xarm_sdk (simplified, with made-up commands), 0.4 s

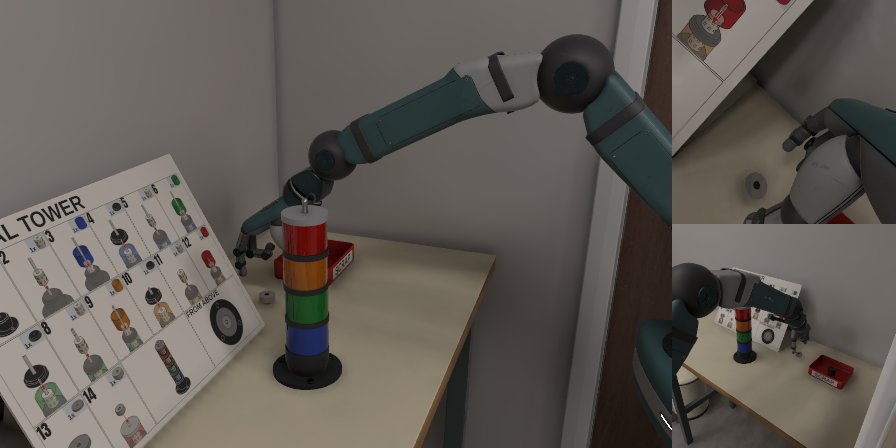R 712 -157 54, 0 0 -100, 97 -25 0, 48, tips 15 4 124, 16 91 125, 6 43 75. Camera 483 840 506, 11 -93 -34, -99 -11 0
arm.set_servo_cartesian([712.2, -156.5, 53.8, 180.0, 0.1, 75.3])
arm.set_gripper_position(428)
arm.move_thumb(15.4, 3.8, 124.2)
arm.move_index(15.6, 90.8, 125.1)
arm.move_middle(6.1, 43.4, 74.5)

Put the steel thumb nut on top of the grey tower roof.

arm.set_servo_cartesian([712.7, -156.4, 39.5, 180.0, 0.1, 75.3])
arm.set_gripper_position(268)
arm.move_thumb(15.3, 15.9, 124.4)
arm.move_index(15.6, 78.1, 125.1)
arm.move_middle(6.1, 43.4, 73.5)
